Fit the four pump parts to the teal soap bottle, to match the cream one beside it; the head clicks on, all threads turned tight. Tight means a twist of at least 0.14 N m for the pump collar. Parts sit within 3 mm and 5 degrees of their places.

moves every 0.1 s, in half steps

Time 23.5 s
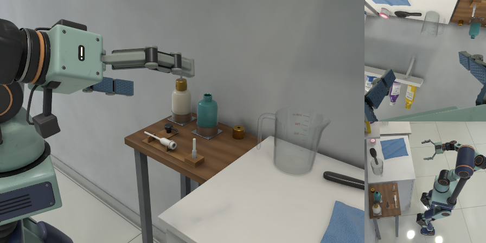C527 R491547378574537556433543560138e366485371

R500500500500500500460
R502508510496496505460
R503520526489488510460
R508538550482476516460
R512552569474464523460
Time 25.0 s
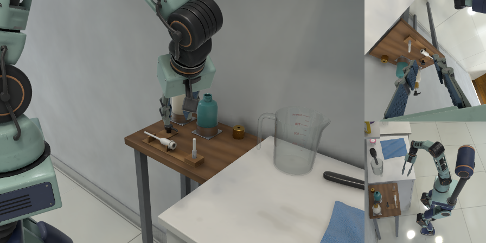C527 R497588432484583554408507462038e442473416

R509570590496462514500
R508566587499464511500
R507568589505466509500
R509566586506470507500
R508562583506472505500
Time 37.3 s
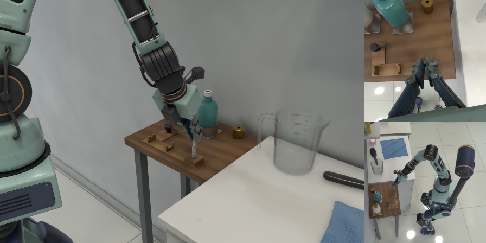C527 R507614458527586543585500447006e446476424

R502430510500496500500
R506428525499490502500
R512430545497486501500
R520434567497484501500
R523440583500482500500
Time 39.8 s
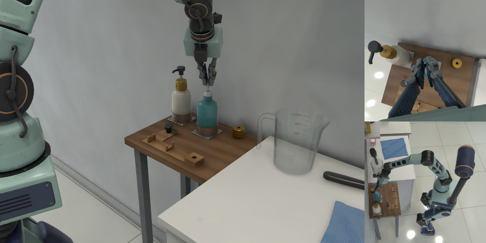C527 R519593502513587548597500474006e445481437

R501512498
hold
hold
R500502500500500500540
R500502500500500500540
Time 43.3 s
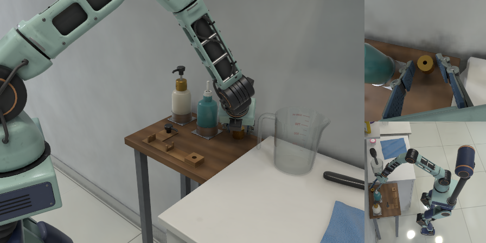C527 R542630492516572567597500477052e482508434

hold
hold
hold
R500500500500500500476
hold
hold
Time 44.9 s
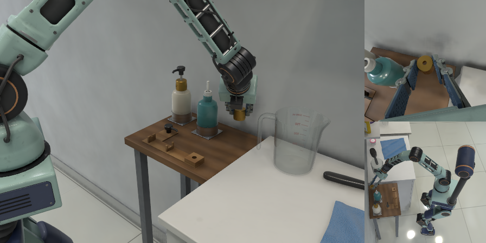C527 R543611492517572567597500477035e473496432

R496398503500502500500
R489404504
R481410507
R469430510
R457452515501502503500
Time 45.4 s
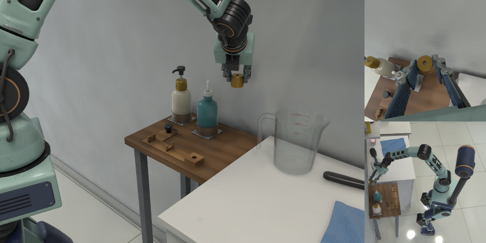C527 R538586493518572567597499475035e458483427

R446472521
R434488524500502500500
R431498525
R440502520
R458504514e475492502
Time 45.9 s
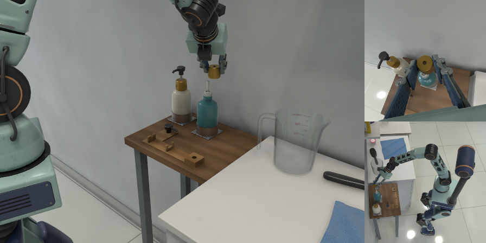C527 R521582499519572567596500473035e447476424

R479510508
R491510505
hold
hold
hold
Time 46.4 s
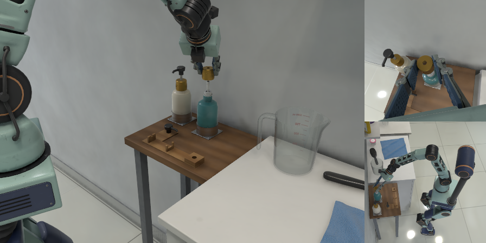C527 R519584500518572567597500474035e445476425

R501514498
R500530496
R499538497
R500536500
R500532500
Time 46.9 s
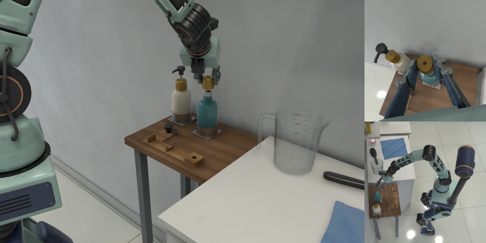C527 R519592500518572567597500474035e449478427

R500528500
R500524500
R500526500
R499522502
R497516501
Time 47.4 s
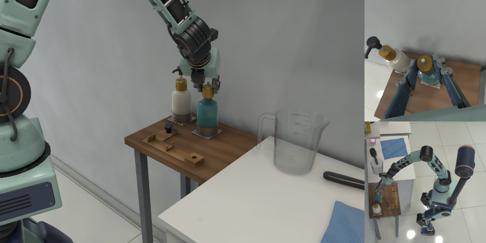C527 R518598500518572567597500474035e453481429

R500510500
hold
hold
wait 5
R503498499500500500518
hold
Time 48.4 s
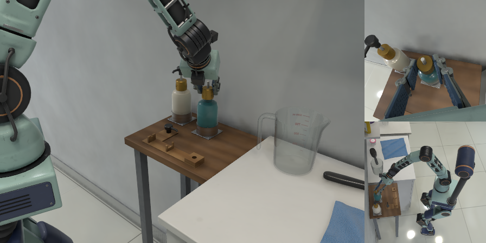C527 R519599500518572567597500474040e454482430

hold
hold
hold
hold
R499500502498496499500
R499500502496486500500
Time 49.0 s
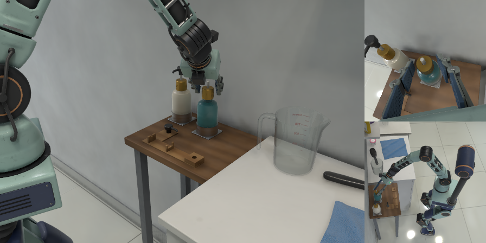C527 R519599500518572567597500475053e454482430

R501502503490474502500
R502502501485466504500
R501502503479458501500
R501502503474450499500
R502504501471444495500
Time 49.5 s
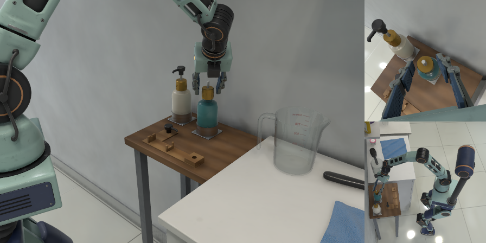C527 R519599501494582556599500510053e459487435

R502504501468438492500e515542553
R501504503467434487500
R500504504468432483500
R501502503472432480500
R499502502475430477500
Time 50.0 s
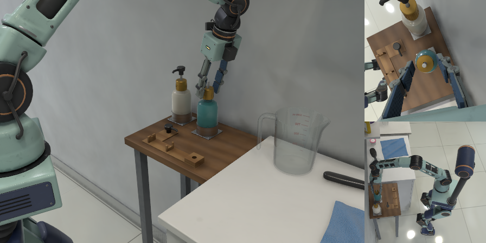C527 R520600501482596520574500567053e461498449

R496502503481430475500
R499502502487430476500
R499500502492432479500e474492514
R499500502495434482500
R497500501497438488500
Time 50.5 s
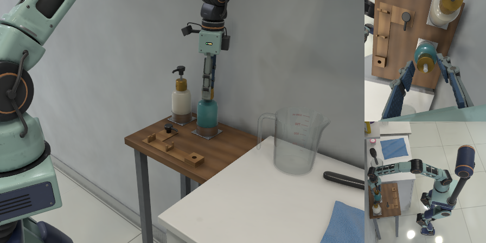C527 R519600502497600501516500599053e455498453

R500500500499442493500
R501500498502448496500
R500500500500452500500
R500500500500466500500
R500502500500484500500
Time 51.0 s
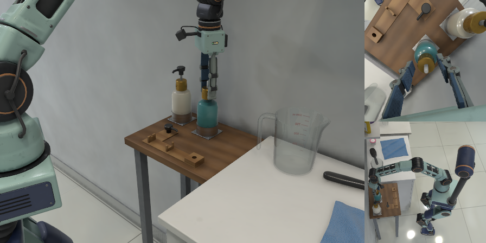C527 R519600502500600500470500595053e456496451

hold
hold
hold
R500500500500500500476
hold
hold
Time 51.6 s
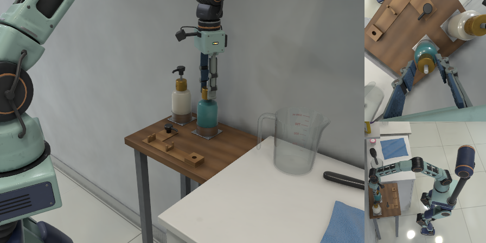C527 R519600502500600500468500595042e456496451

hold
hold
hold
R501500498500518500500
R500500500500550500490e489504515
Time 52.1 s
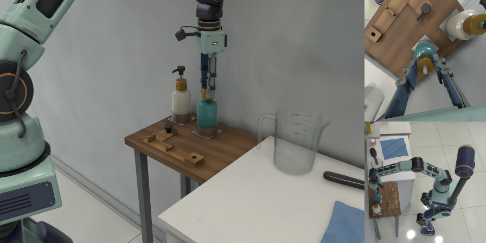C527 R519600502500600500473500596036e456496451

R500500500500580500500
R502502501500600500500
R502502501500606500500
R501502503500608500500e479512526
R501502503500610500500
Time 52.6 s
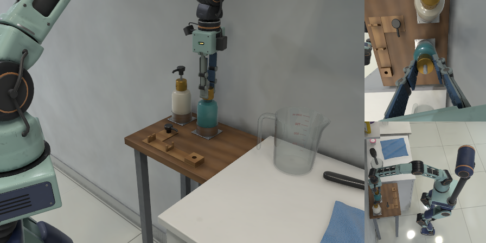C527 R519600502500600500559500581036e451498456

R501502503498610499500
R502502501498610499500
R502502501500610500500e482516525
R502502501500606500500
R502502501499610502500
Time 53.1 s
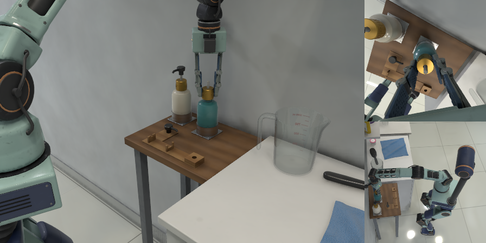C527 R519601502500600500600500490035e446501462

R502502501499610502500e486520525
R502502501500610500500
R502502501500608500500
R502502501500606500500e487522523
R502502501500608500500
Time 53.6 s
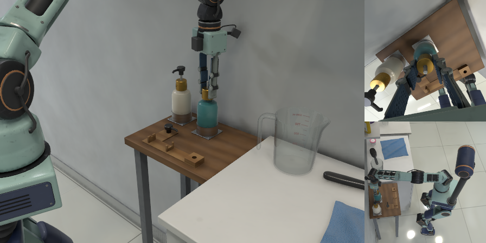C527 R519601502500600500541500409035e442506468

R502502501500610500500
R502502501500608500500
R502502501500610500500e485524522
R502502501500610500500
R502502501498608499500
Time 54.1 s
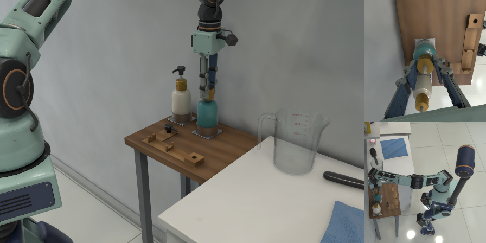C527 R519601502500600500442500419035e438511473

R502502501498602499500e490524517
R502502501500590500500
R502502501500564500500
R502502501500530500500
hold
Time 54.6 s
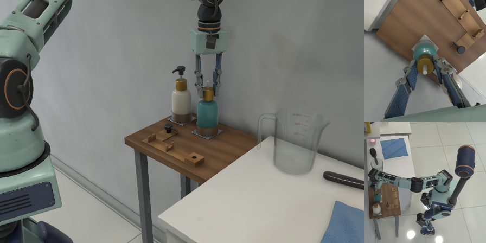C527 R519601502500600500404500474035e436515475

hold
R502502501499498502510
hold
hold
hold
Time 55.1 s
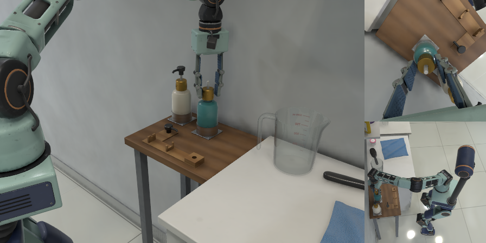C527 R519601502500600500404500474046e437515475

R498500499500494500500
R500500500500466500500
R500500500501436498500e503490495
R502500501501412498500
R499500502500396500500
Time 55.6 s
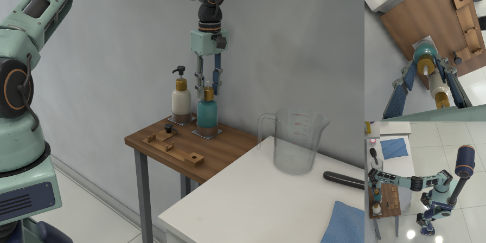C527 R519601502500600500424500436046e438513474

R500498500500390500500e511480485
R500498500500392500500
R499500502500390500500
R500500500500392500500e513482482
R498500499500394500500
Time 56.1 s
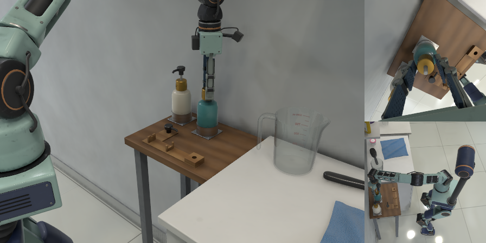C527 R519601502500600500518500402046e441507469

R499500502502392501500
R500500500502390501500e515482483
R501500498500392500500
R497500501500392500500
R500498500501392498500
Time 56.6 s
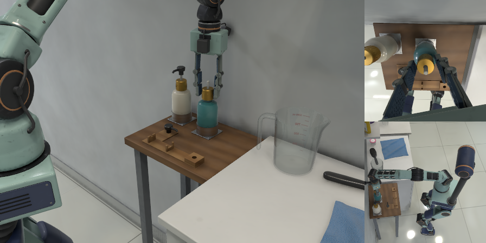C527 R519601502500600500594500466046e446502464

R501498498501392498500e514486480
R500500500500390500500
R500500500500392500500
R500498500500392500500e517490482
R500500500500394500500
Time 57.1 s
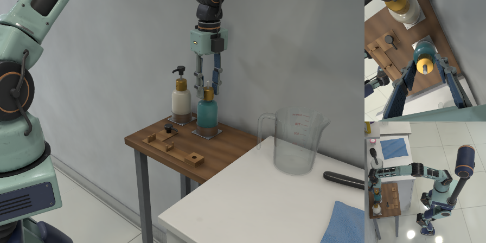C527 R519601502500600500577500563046e450499458

R499502502500392500500
R501500498500390500500e518492480
R501498498502394501500
R500500500502406501500
R500500500500422500500
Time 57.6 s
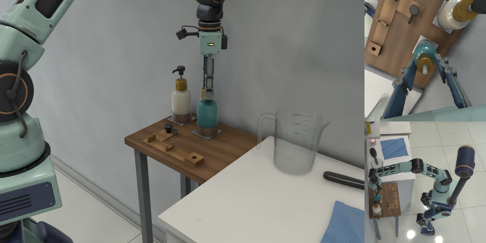C527 R519601502500600500489500599046e455497452

R499500502500454500500
R499500502500486500500
R500500500500498500500
hold
R501500498500500500483
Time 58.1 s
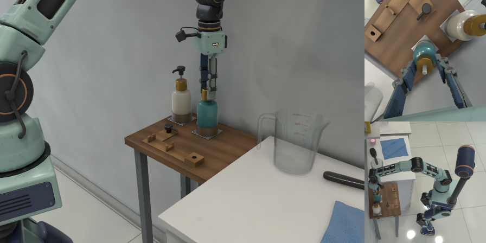C527 R519601502500600500468500595046e457497451

hold
hold
hold
hold
hold
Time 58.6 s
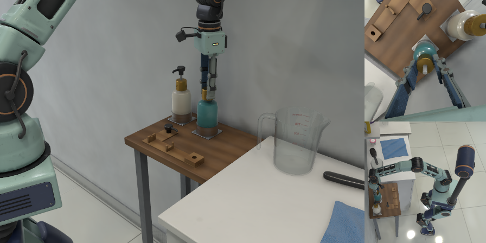C527 R519601502500600500468500595036e457497451

R500500500500506500500e493500506
R500500500500534500490e488502512
R500500500500566500500
R500500500500590500500
R500500500500600500500
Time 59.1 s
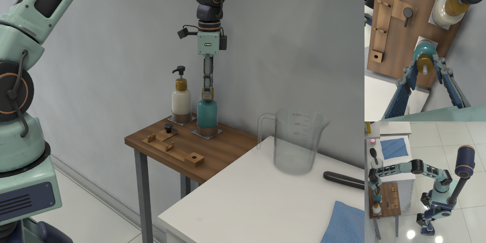C527 R519601502500600500522500598035e454497454

R500500500500606500500e480508524
R500500500500610500500
R500500500498608499500
R500500500498608499500
R500500500500608500500e480514524
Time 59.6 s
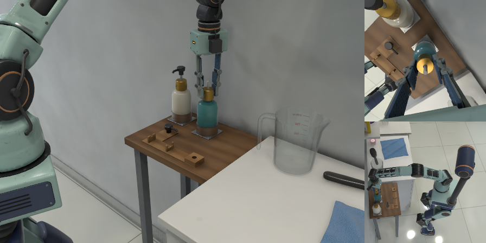C527 R519601502500600500595500530035e449499459

R502500501500610500500
R501500503497608501500
R501500503499608502500
R502500501500610500500e483518523
R502500501500610500500
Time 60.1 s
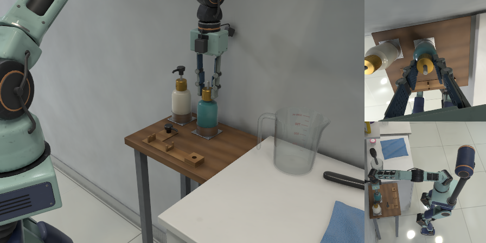C527 R519601502500600500575500433035e444504465

R502500501500608500500
R502500501500610500500e484520521
R502500501500608500500
R502500501500608500500
R502502501500608500500e484522519
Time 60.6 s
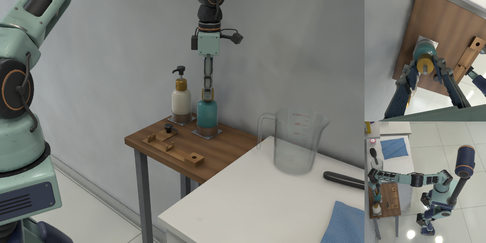C527 R519601502500600500481500402035e440509470

R502502501498610499500
R502502501498610499500
R502502501498608499500
R502500501500596500500e491522515
R502500501500578500500
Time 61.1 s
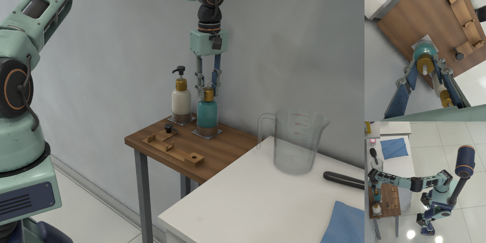C527 R519601502500600500408500461035e437515475

R502500501498544499500
R502500501500516500500
hold
hold
R502500501500498500510
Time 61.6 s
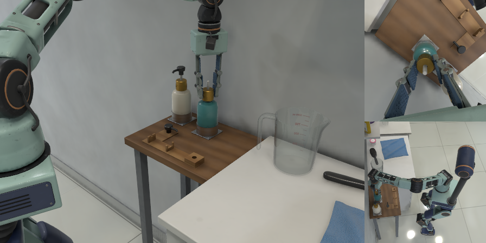C527 R519601502500600500403500474035e436516476

hold
hold
hold
R498502499500482500500
R498502499500450500500
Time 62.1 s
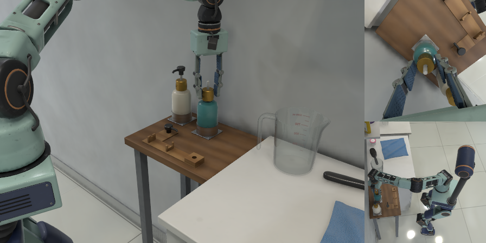C527 R519602502500600500407500463046e436516476

R500500500500422500500e507486490
R500500500500402500500
R500500500500394500500
R500498500500392500500e511480485
R500498500500390500500
